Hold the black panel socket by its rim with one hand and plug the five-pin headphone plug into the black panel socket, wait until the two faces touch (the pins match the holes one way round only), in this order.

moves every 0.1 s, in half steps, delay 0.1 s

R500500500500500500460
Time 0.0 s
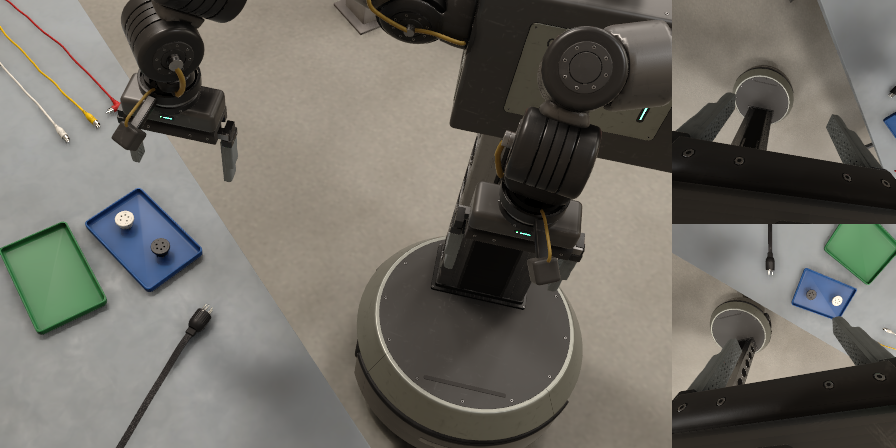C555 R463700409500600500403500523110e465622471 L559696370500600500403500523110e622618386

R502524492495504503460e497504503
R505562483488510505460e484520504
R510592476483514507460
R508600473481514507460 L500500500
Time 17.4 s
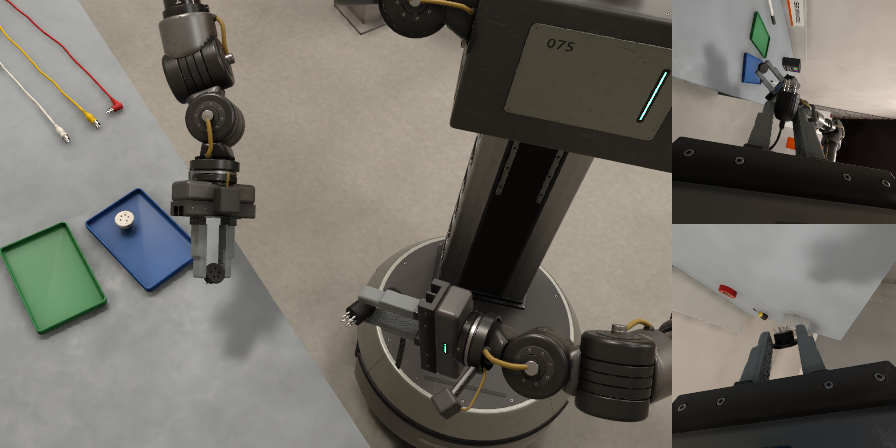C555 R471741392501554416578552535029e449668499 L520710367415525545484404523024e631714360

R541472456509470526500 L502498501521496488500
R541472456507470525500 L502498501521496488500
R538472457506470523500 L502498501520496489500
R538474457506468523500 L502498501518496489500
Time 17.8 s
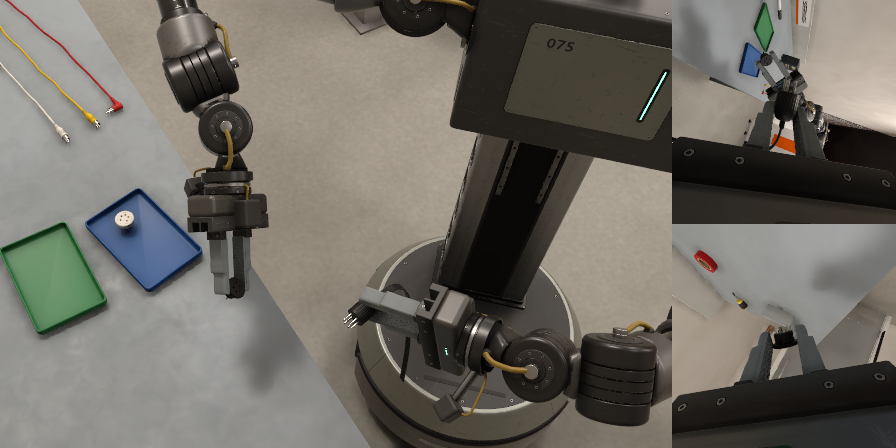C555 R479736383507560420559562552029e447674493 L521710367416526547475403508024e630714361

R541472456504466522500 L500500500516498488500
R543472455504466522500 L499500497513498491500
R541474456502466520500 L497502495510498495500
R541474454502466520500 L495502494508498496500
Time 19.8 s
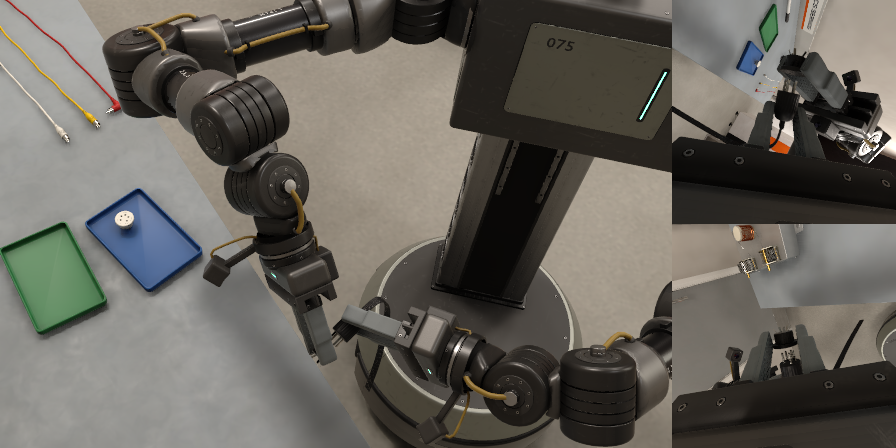C555 R508716352532575442465566567029e451685436 L516712363417526548467406493024e625708361

hold
hold
L499500497
L495500494502500501500
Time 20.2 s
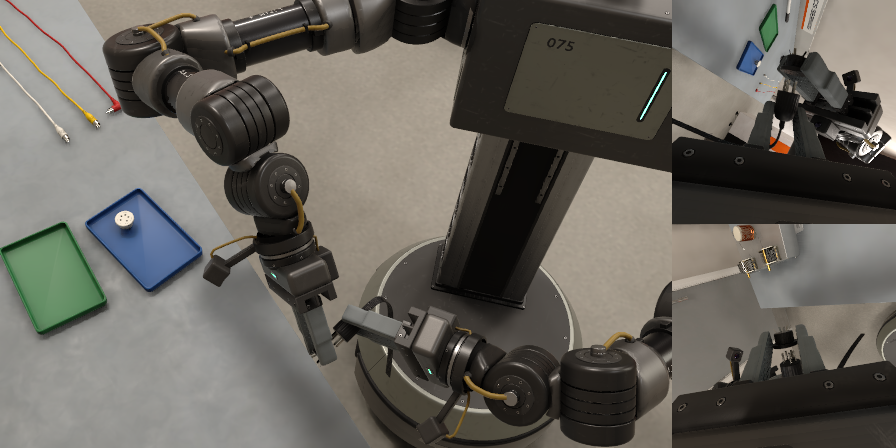C555 R508716352532575442466566567029e451685436 L516712363417526548467406493024e624707361

L494500492
L494502494
L494502494
L495502494
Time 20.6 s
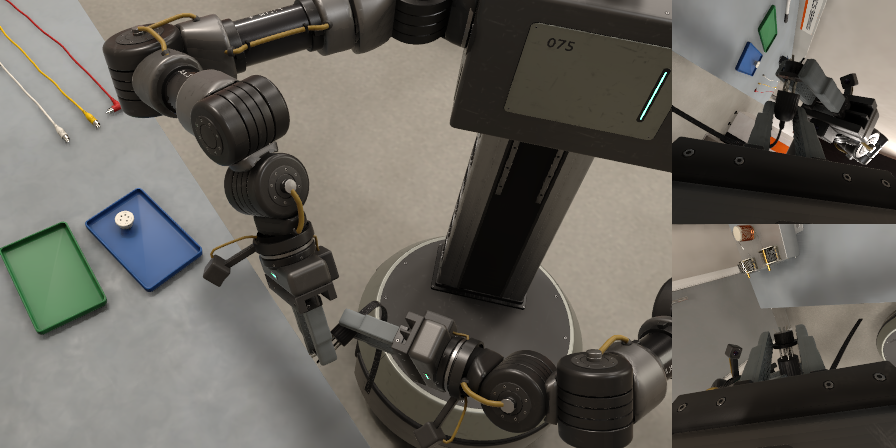C555 R508716352532575442466566567029e451685436 L515712361417525549467406493024e623706361

hold
L499500497
hold
hold
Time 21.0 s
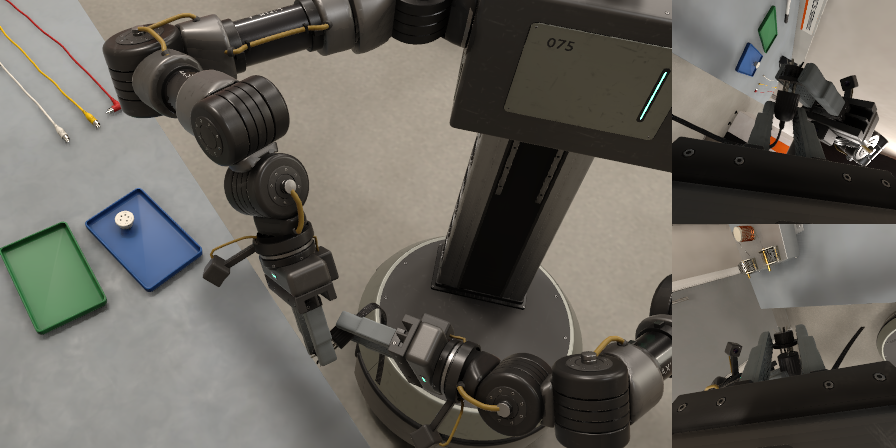C555 R508716352531575442466566567029e451685436 L514713361417526549467406493024e622705361

hold
hold
L495502494
L492504491
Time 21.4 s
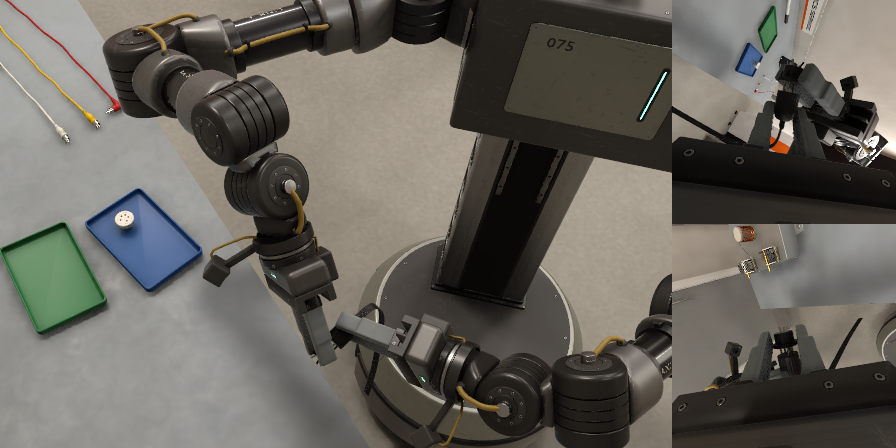C555 R508716352531575442466566567029e451685436 L514713361417526549467406493024e622705361

L489506488
L487506488
L487506488
L488506486
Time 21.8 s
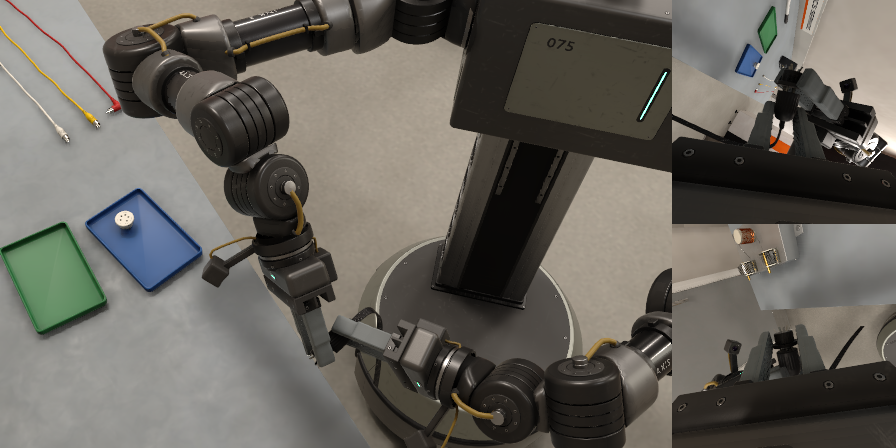C555 R508717351530575441466566567029e452685436 L513713360417525550467406493024e619700362

L488506486
L488508486
L487508488
hold
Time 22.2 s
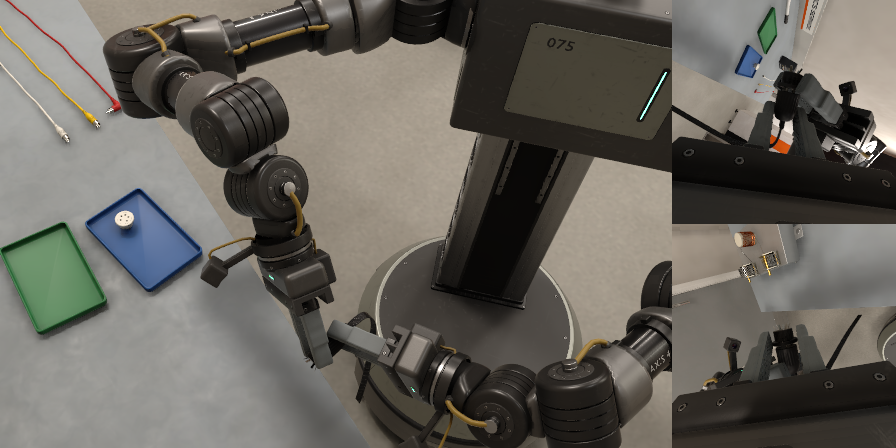C555 R507717351530575441466566567030e452685436 L512714358417525550467406493024e617697363

L490506491
hold
L494504492
hold
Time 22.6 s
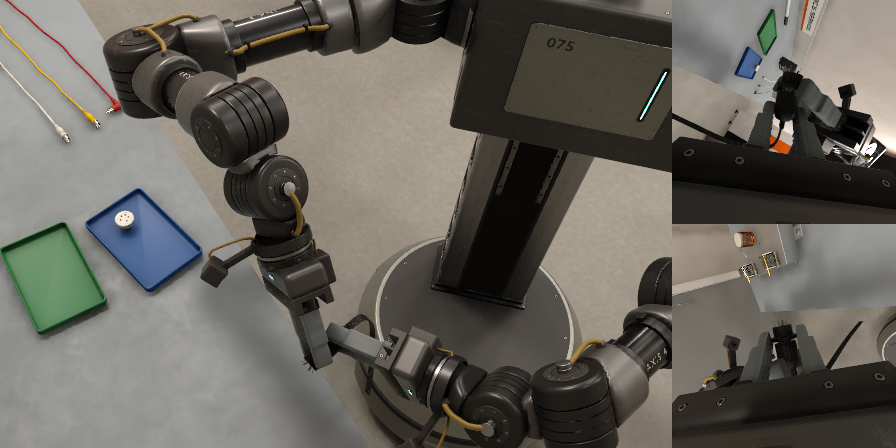C555 R507717351530575441466566567029e452685436 L511714358417525550467406493024e616697363

hold
hold
hold
hold
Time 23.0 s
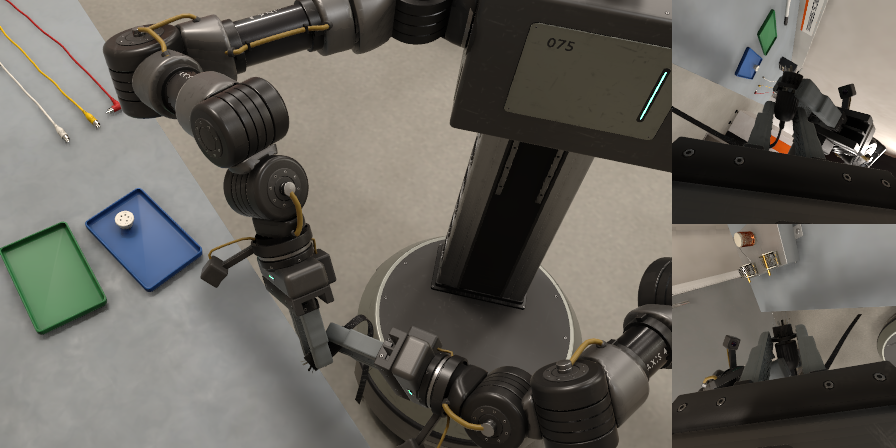C555 R507717351530575441466566567029e452685436 L511714358417525550467406493024e616697363

hold
hold
L495504494
L499502497
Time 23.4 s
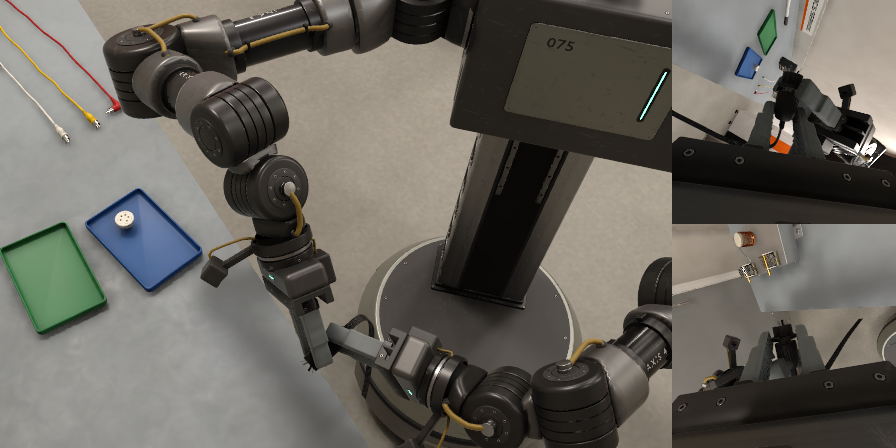C555 R507717351530575441466566567029e452685436 L511714358417525550467406493024e617697363

L504498501
L509496505
L510494507
L506496506500500500500
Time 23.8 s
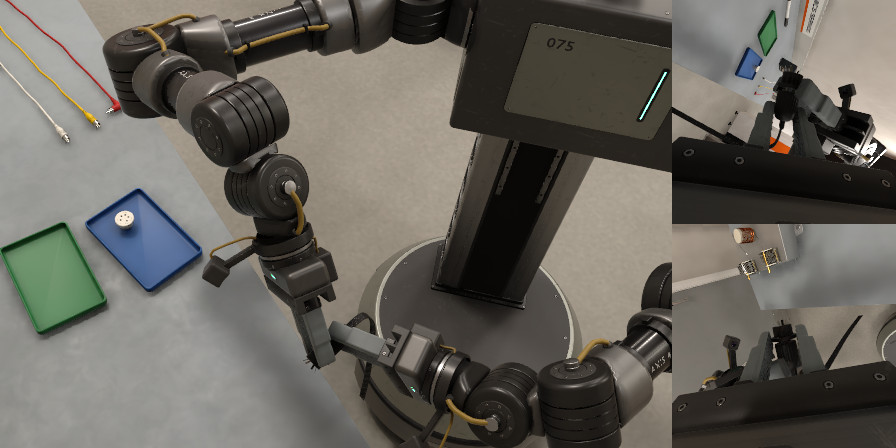C555 R508716352531575442465566567029e452685436 L512714358417526549467406493024e619700362

hold
hold
hold
L503498503
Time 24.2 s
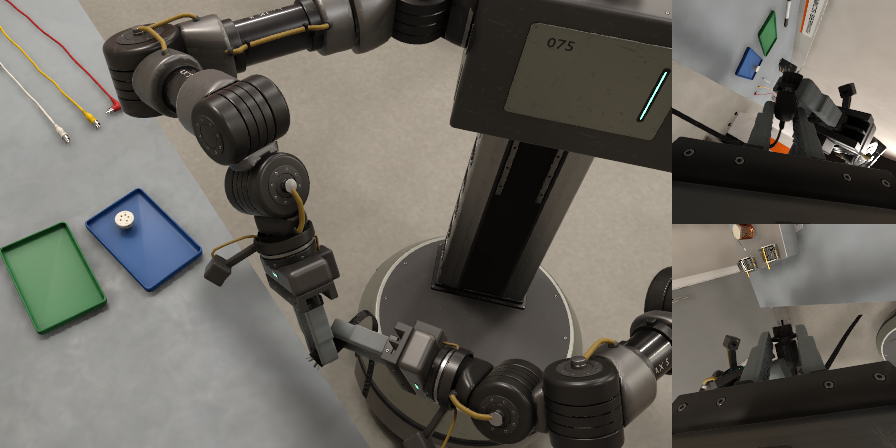C555 R509716352532575442465566567029e451685436 L512714359416526548467406493024e620701362

R498500499500500500510
R498500499500500500508
hold
hold
R501500498
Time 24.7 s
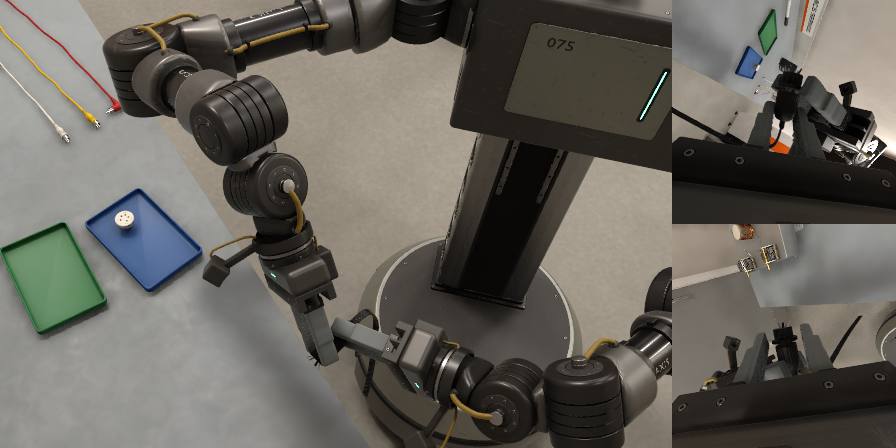C555 R508716352532575442465566567038e451685437 L513714359417526549467406493024e620702362

R501502496504492493500e498498506
R499504496509484484500
R499504496510482482500e497490510
R501502496507486485500e496480507
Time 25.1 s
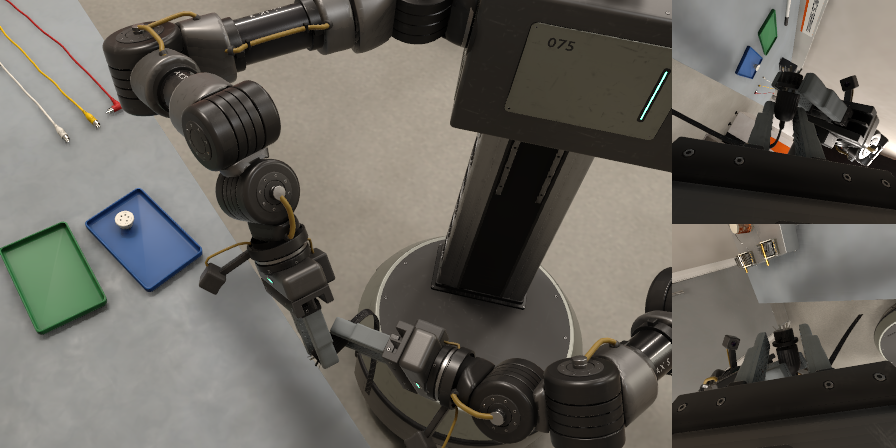C555 R508717351541575448465566567037e451684437 L513713359417526549467406493024e620702362

R506500495505488489500e495452511
R503500497505490489500e495430517
R499500497506488487500e499412518
R497502497507486485500e505412510
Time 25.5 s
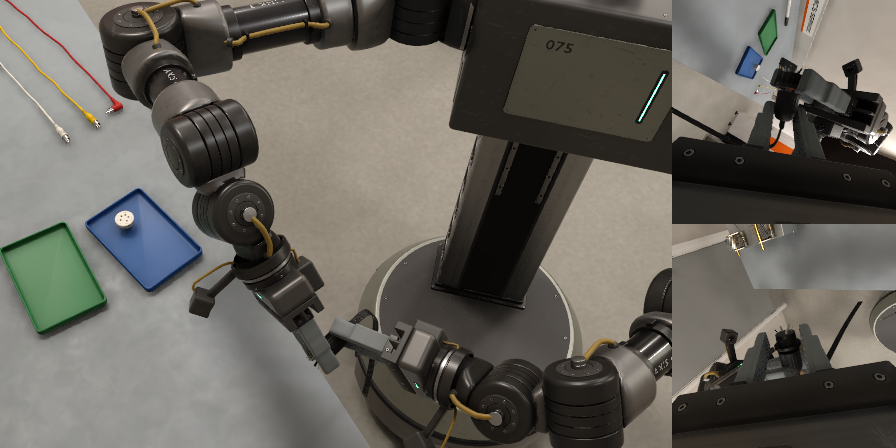C555 R509717350550573454465566567037e451676439 L513714359417526549467406493024e620702362

R494506498507486485500e510428501
R494504500505490489500
hold
hold
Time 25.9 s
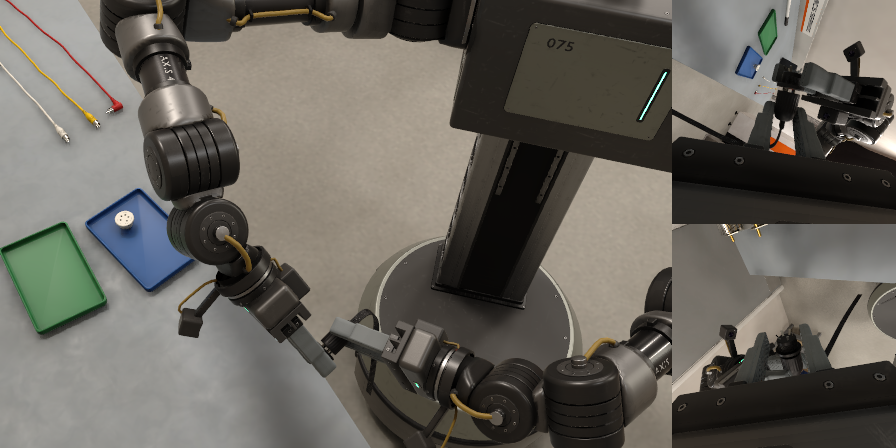C555 R508717350561570462465566566037e452663440 L513714359417526549467406493024e620702362

R502500501500500500463
R502500501
hold
hold
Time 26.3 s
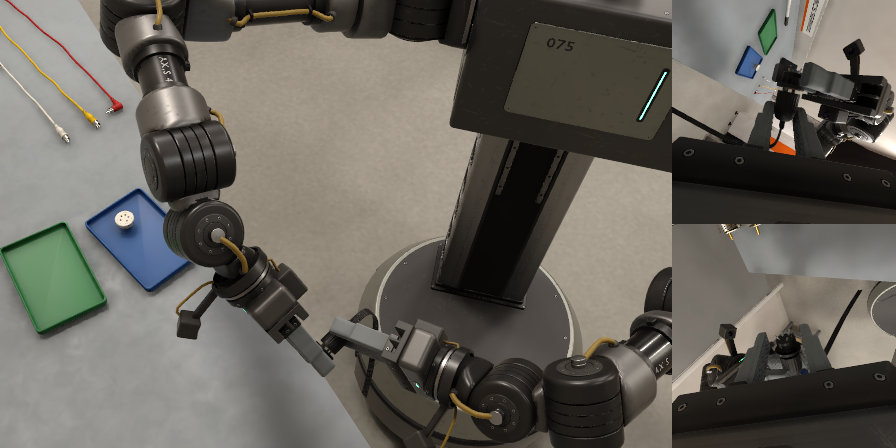C555 R508718350561570462465566566026e452663440 L513714359417526549467406493024e620702362

hold
hold
hold
hold
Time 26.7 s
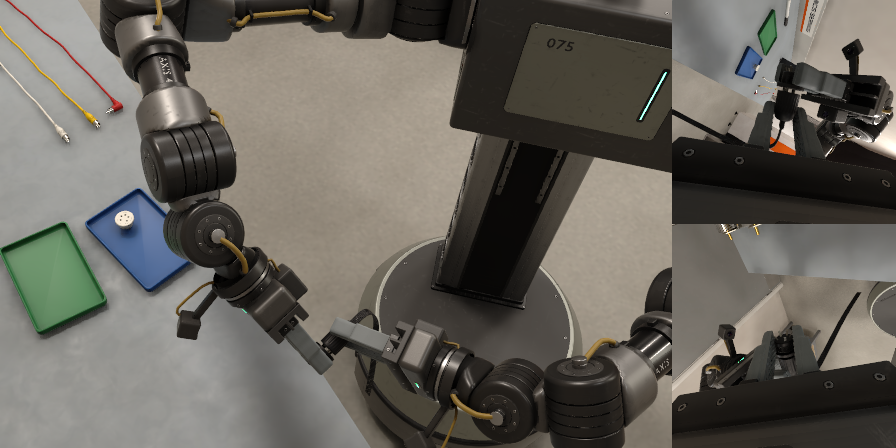C555 R508718350561570462465566567021e452663440 L513713359417526549467406493024e620702362

hold
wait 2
R503498499
hold
hold
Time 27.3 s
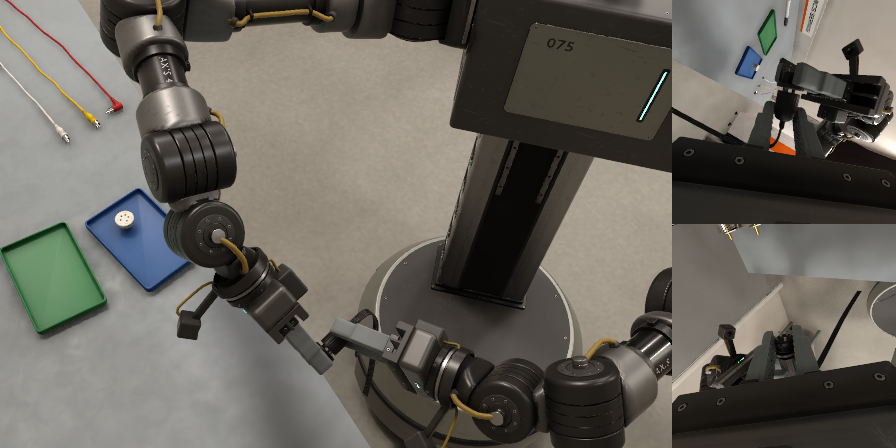C555 R508718350561570462465566567021e452663439 L513713359417526549467406493024e620702362

hold
L494502498
L489504495
R502498501500500500500 L488506492
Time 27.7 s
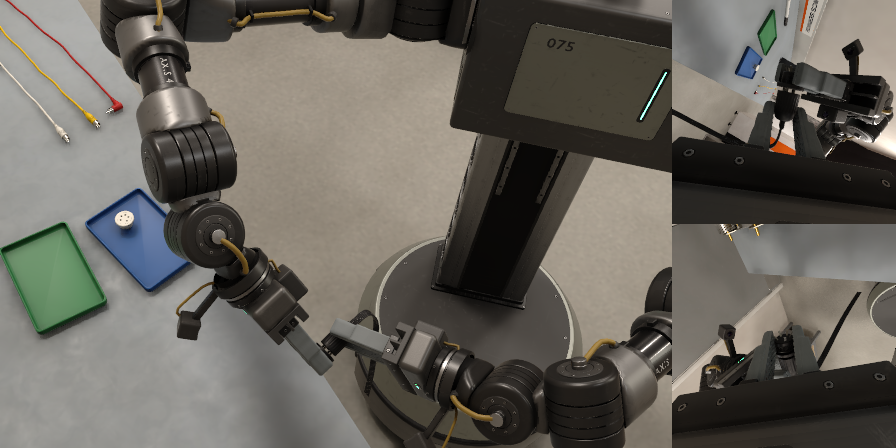C555 R508718350560570462465566567021e452663439 L512714359417525549467406493024e619700362

L486506490
R509496505 L486506490
L486506490
L488508490
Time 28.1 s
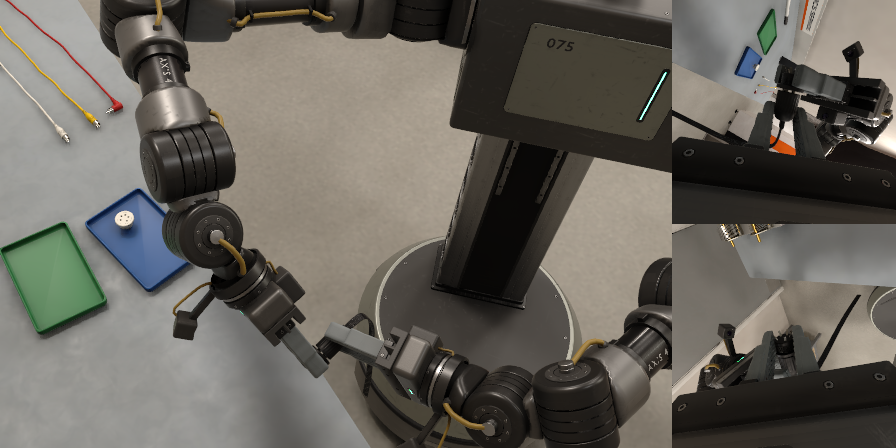C555 R507718349559571461466566567021e452663439 L511714358417525550467406493024e616696363

L488506492
L490506491
hold
L492506493
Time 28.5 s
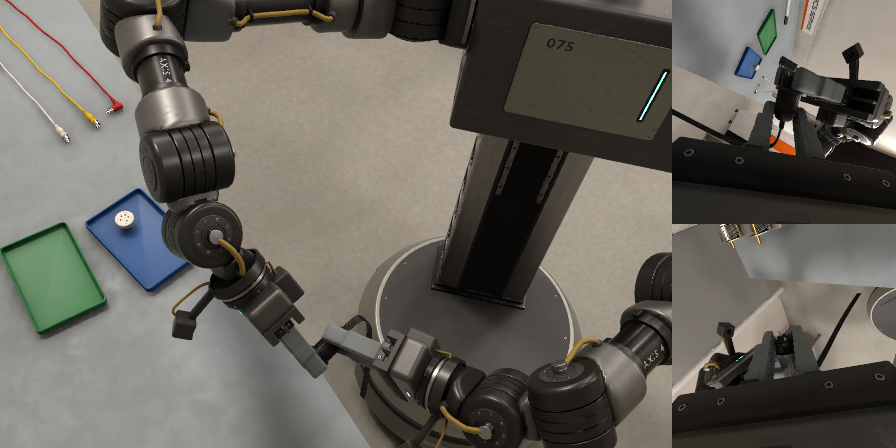C555 R506718349559571461466566567021e452663439 L511714357418525551467406493024e615695363

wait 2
L496502499
L503500503
L510498507
L512496510
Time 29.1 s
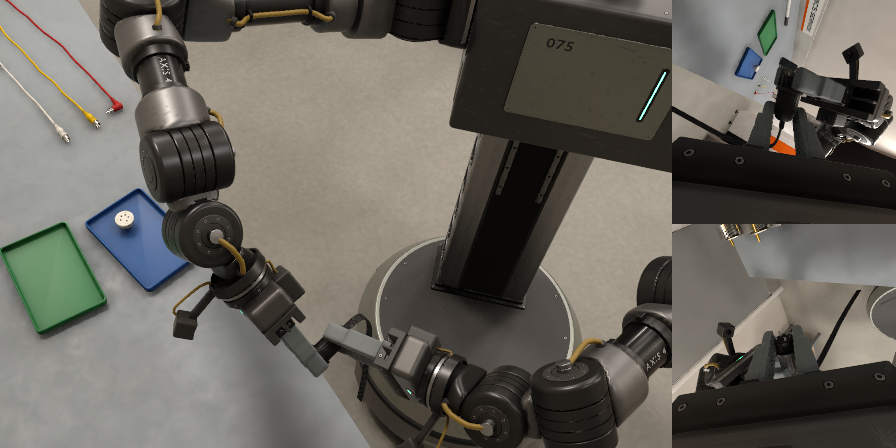C555 R507718350560570462465566567021e452663439 L511714358417526549466406493024e618699362

L508496507
L505498506
hold
hold
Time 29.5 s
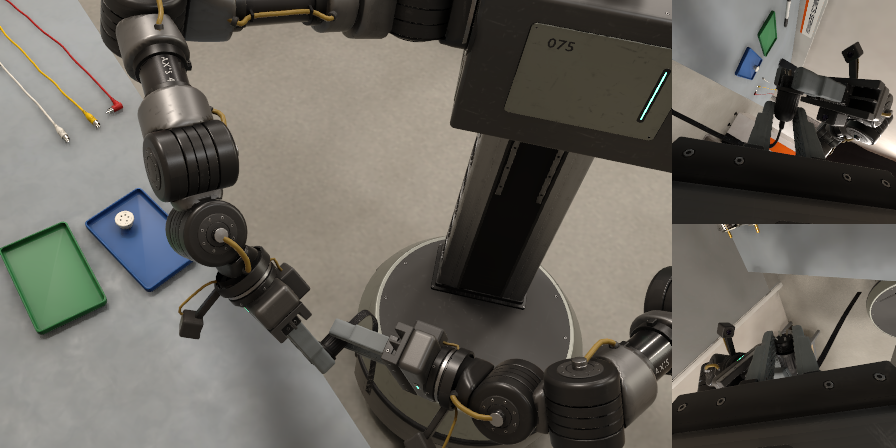C555 R509717350561570463465566566021e452662439 L513714359416526548467406492024e620702362

hold
hold
hold
hold
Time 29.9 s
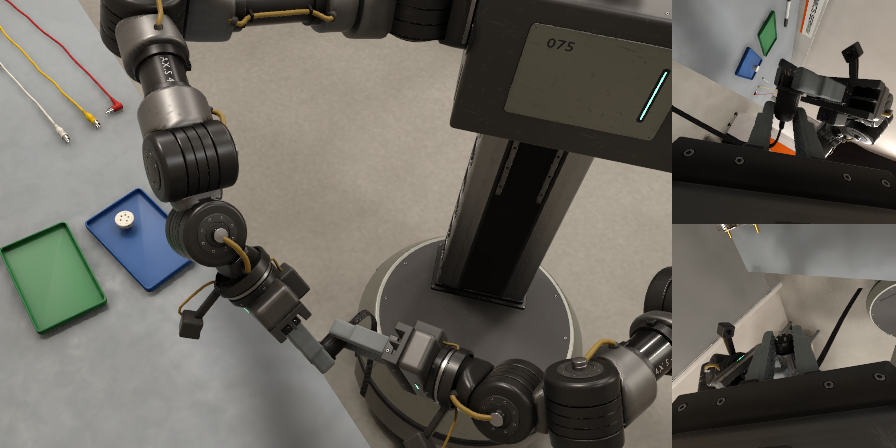C555 R509717350561570463465566566021e452662439 L513714359416526548467406492024e620702362

hold
hold
hold
hold
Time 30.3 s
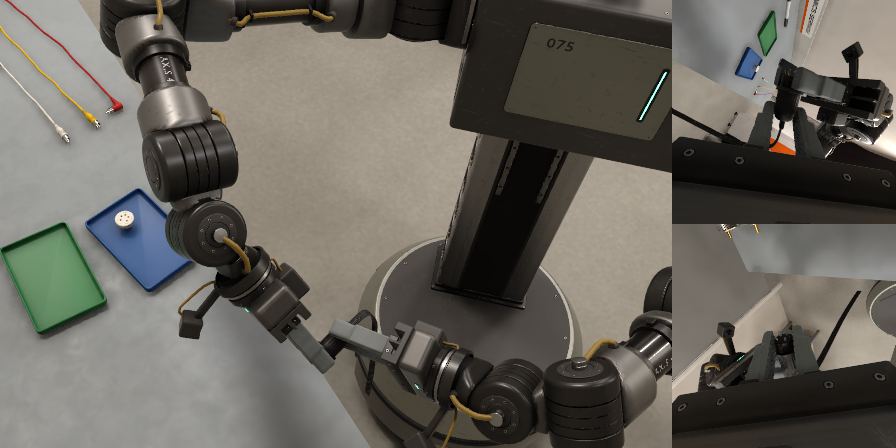C555 R509718350561570463465566566021e452663439 L513714359416526548467406492024e620702362

hold
hold
hold
hold
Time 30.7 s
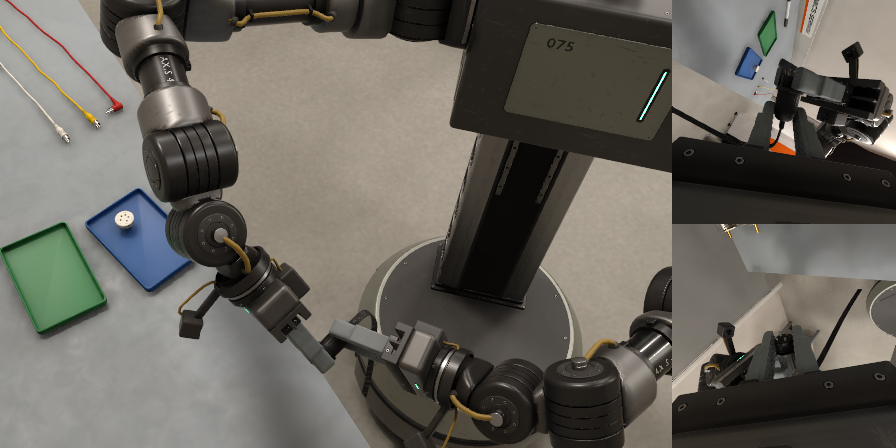C555 R509718350561570463465566566021e452663439 L513714359416526548467406492024e620702362

hold
hold
hold
hold
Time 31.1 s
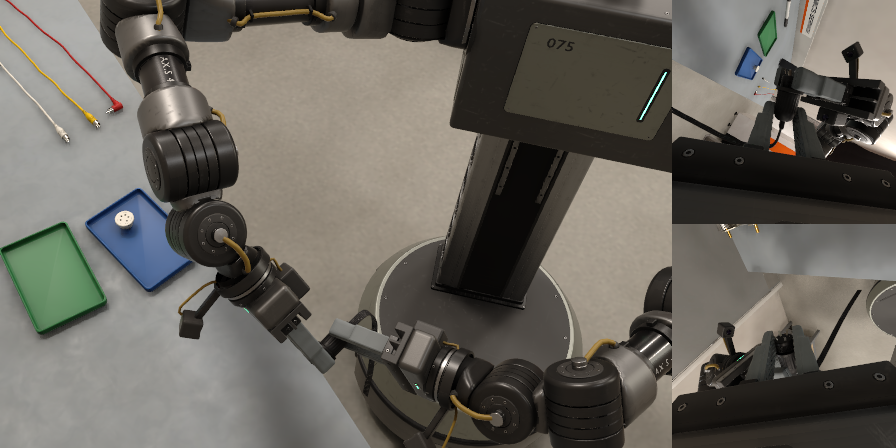C555 R509718350561570463465566566021e452663439 L513714359416526548467406492024e620702362

hold
R497500497500502500516
hold
hold
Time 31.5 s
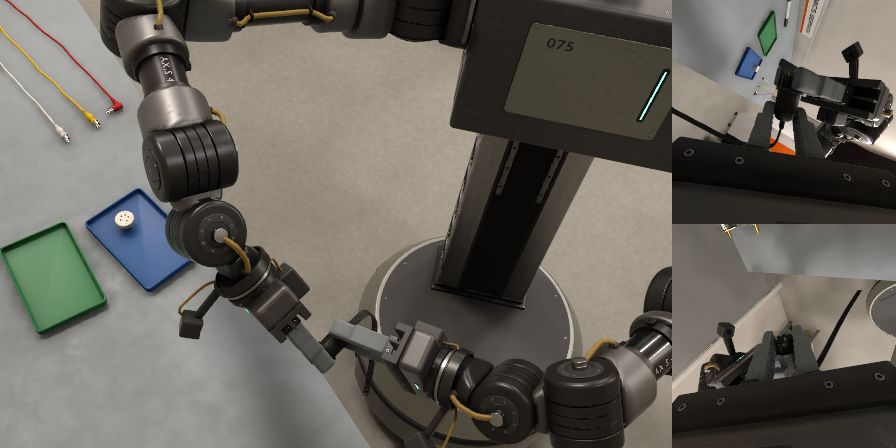C555 R508717350561570462465566566026e452663439 L513714359417526549467406493024e620702362

R500500500
R502500501499502502500
R503498503495508509500
R503496505490514518500
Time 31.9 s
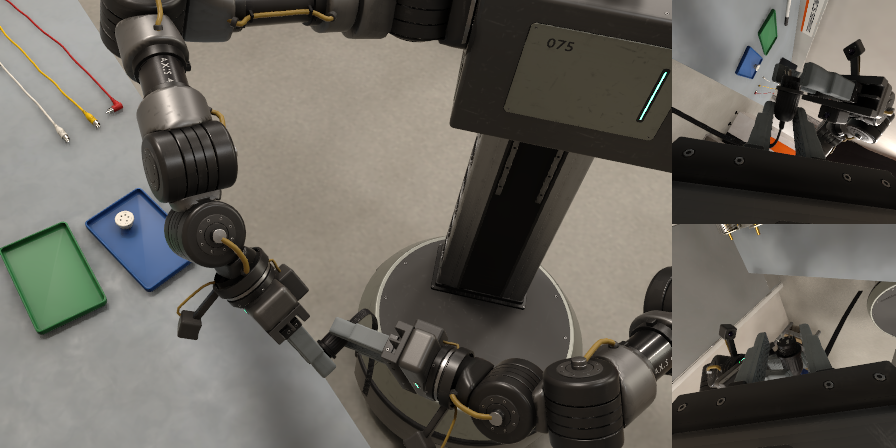C555 R508718350560570462465566567037e452662439 L513714359417526549467406493024e620702362

R504494508487520521500
R504494508487522523500
R505494506487522523500e501480511
R503494503489520524500
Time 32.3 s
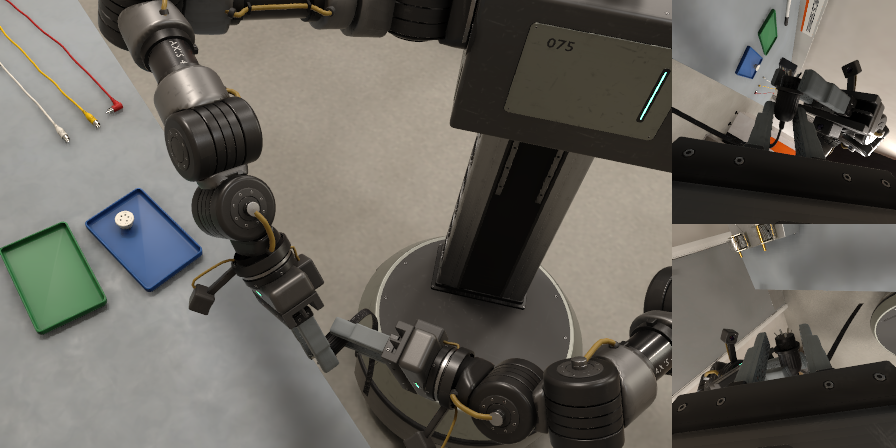C555 R509717351543574448465567566037e451660443 L513713359417526549467406493024e620702362

R503496503493512517500
R501498503
hold
R497500501500500500463
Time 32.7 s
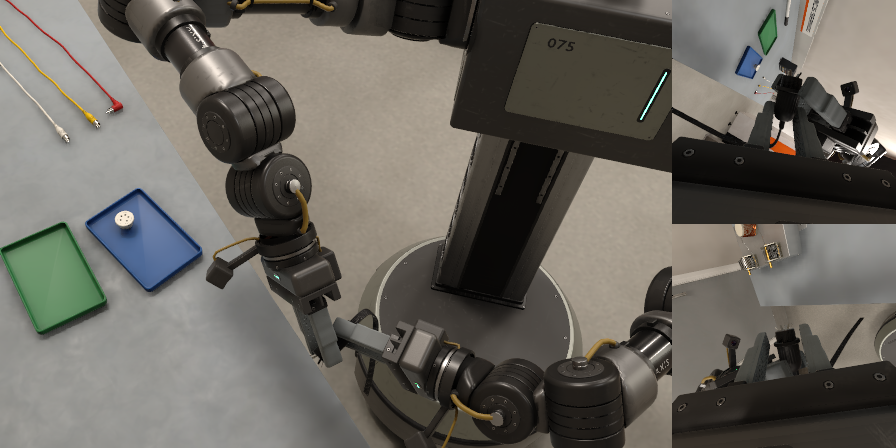C555 R509716352532575442463566565037e452658443 L513714359417526549467406493024e620702362

R500500500
hold
hold
hold
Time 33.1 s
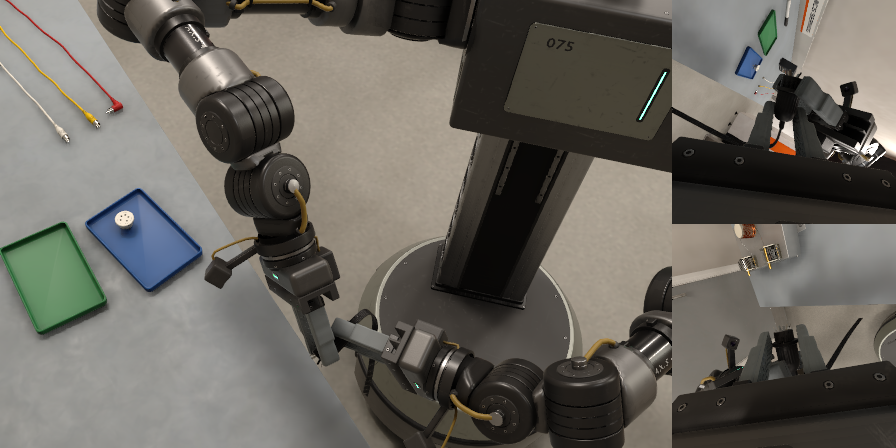C555 R509716352532575442463566565029e452658443 L513713359417526549467406493024e620702362

hold
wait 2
L499500502500500500512
hold
hold
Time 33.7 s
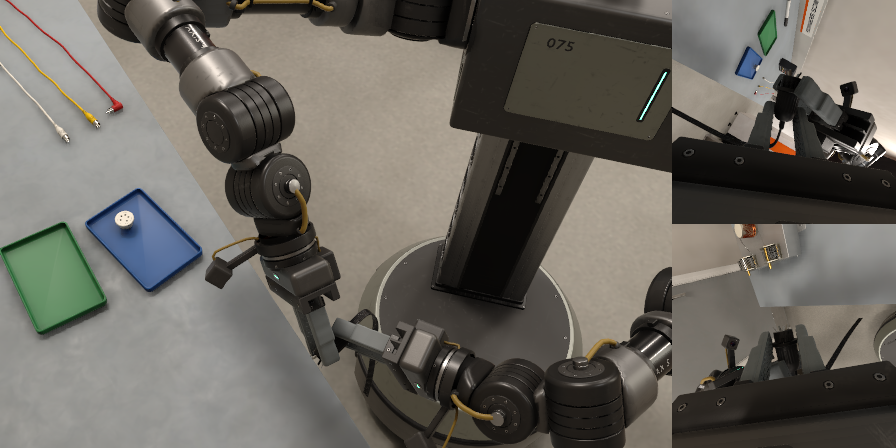C555 R509716352532575442463566565029e452658443 L513713359416526549467406493032e620702362

hold
L514496494500500500509
L540488479
R499500502500502500500 L567480466
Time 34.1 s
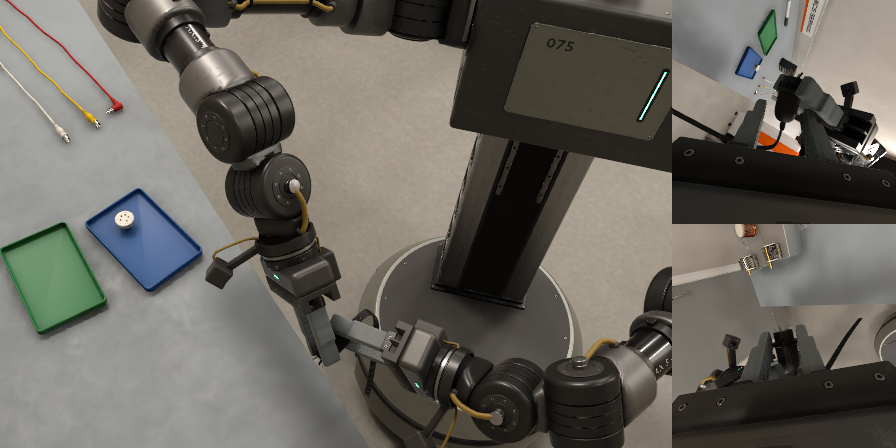C555 R509716352532575442463566565029e452658443 L513713359417526549467406493045e620702362

R498500506499504497500 L580474466e567506466
R492498512500510494500 L585472470e578502463
R481498519499516489500 L587468477e581502467
R473498527498524485500 L585470482e583498469
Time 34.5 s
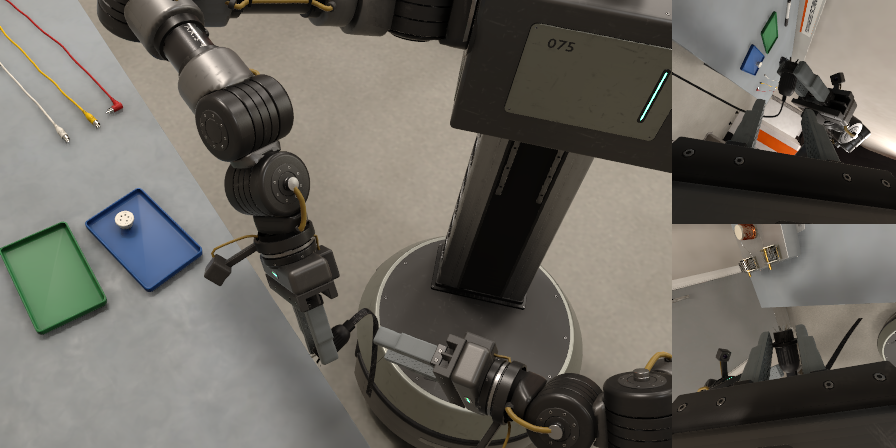C555 R508716353532574440468567567029e450659446 L530708352416526548467406493045e637704355

R469498534499530483500 L580472485e574498477
R465498537498532479500 L566476489e558496482
R463498539498534479500 L546484493
R460500540498534479500 L526492496
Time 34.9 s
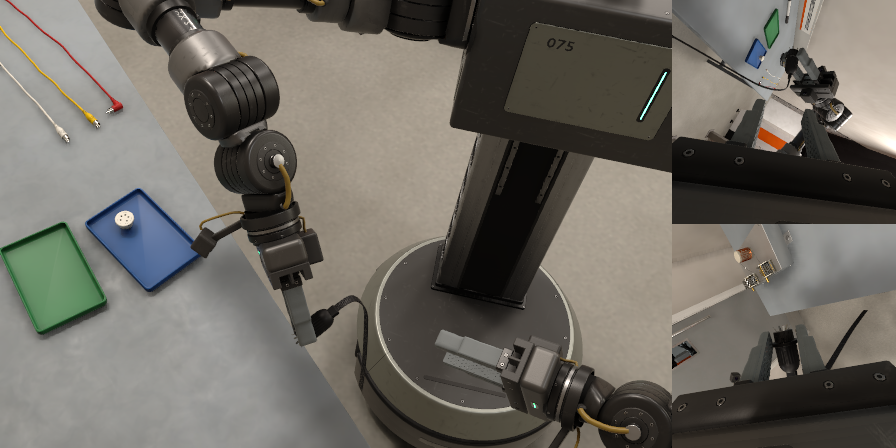C555 R502716359528569434491571570029e447665459 L545703349416526548467406493045e650704351

R460498540498534479500 L509496499
R460500540498534479500
R463500539498534479500
R463500539498534479500 L502500501
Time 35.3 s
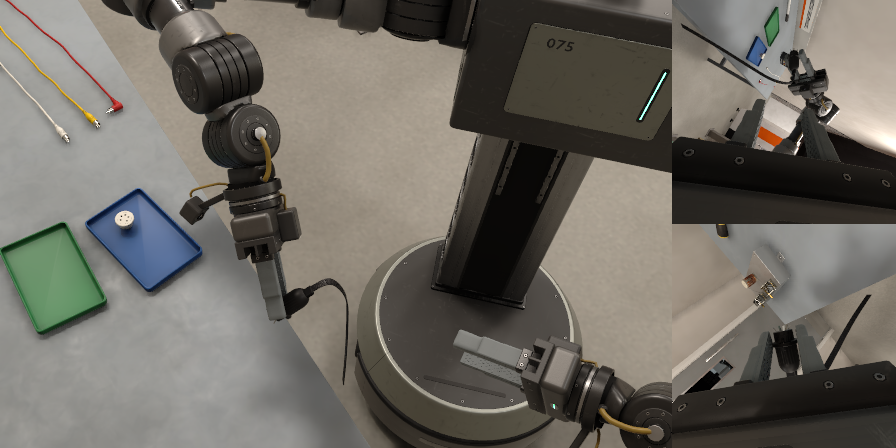C555 R493716367521565427518571568029e445671472 L547702349416526549467406493045e651704351

R463498539500534479500
R462498541500534479500
R463500539498534479500
R462502541496534478500
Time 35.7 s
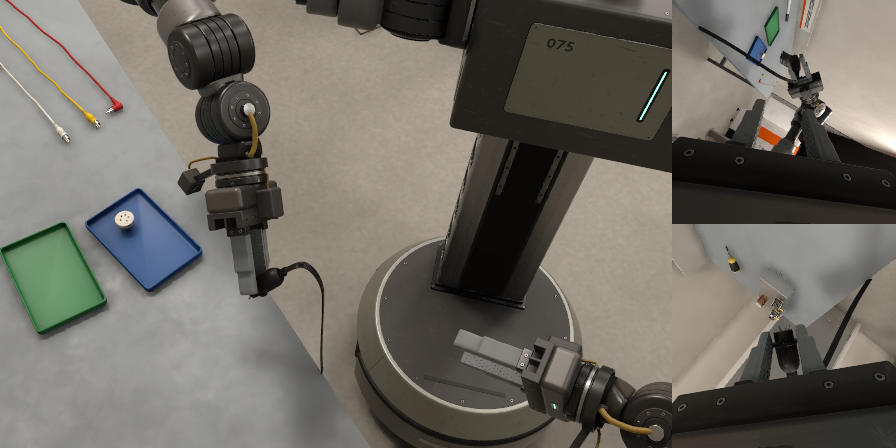C555 R486715375513562423544566561029e445677483 L547702349417526549467406493045e651704351

R460500540496532478500
R460500540494530477500
R463500539493528477500
R463500539491528474500e522552565
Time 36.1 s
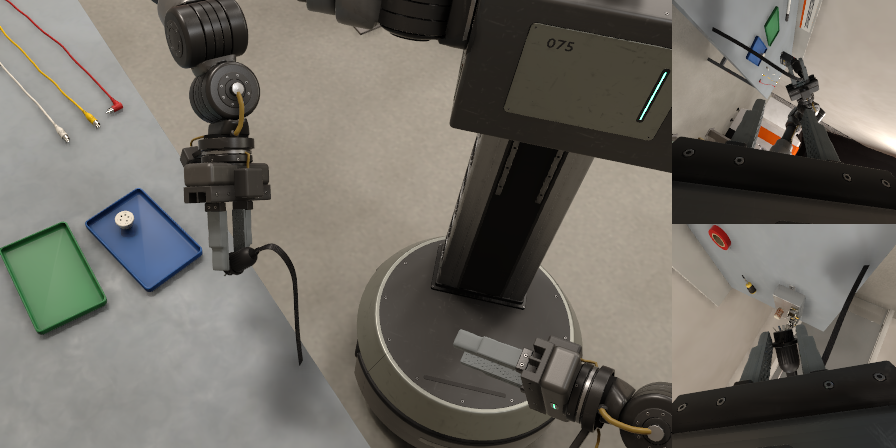C555 R478716383505558419566559547029e448685496 L547702349417526549467406493045e651704351

R462500541489528474500
R463500539487528473500
R464502541487528473500
R462500541487528473500
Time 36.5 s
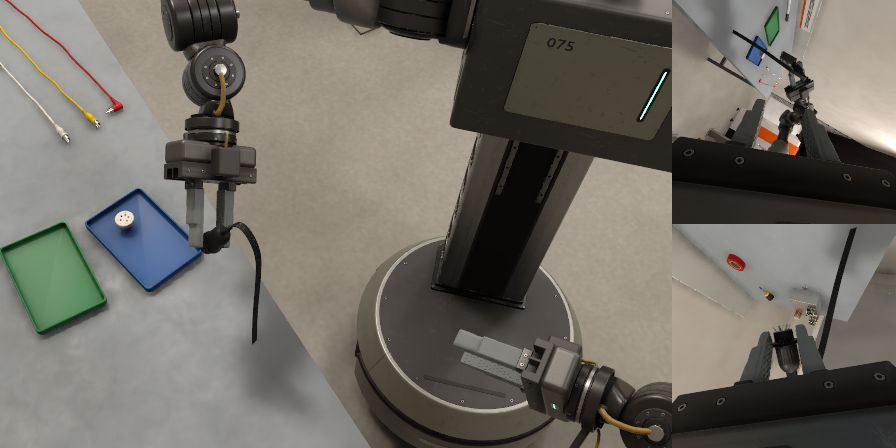C555 R471716390500553415581550531029e452693506 L547702349417526549467406493045e651704351

R462500541487526473500
R463500539487526473500
R462502541487526473500e542544548
R462500541487528473500e541542542
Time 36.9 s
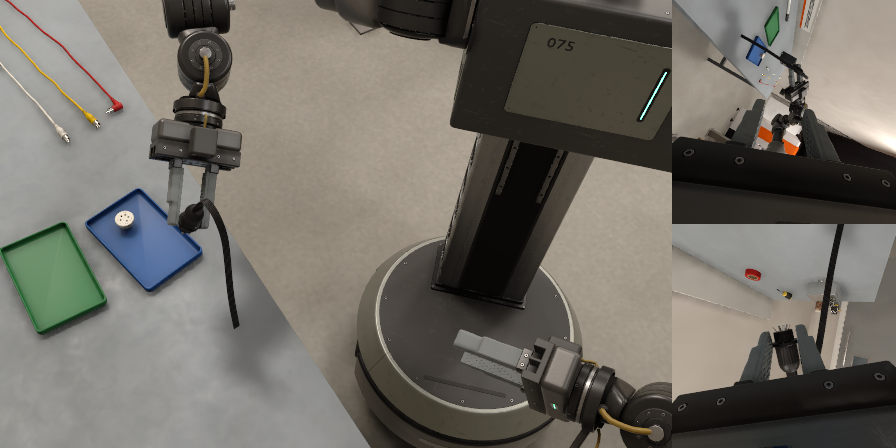C555 R462716399492545411594532508029e461704520 L547702349417526549467406493045e651704351

R460500540487528473500e541540538
R461504538487526473500
R463512539489524476500
R469522534490522478500
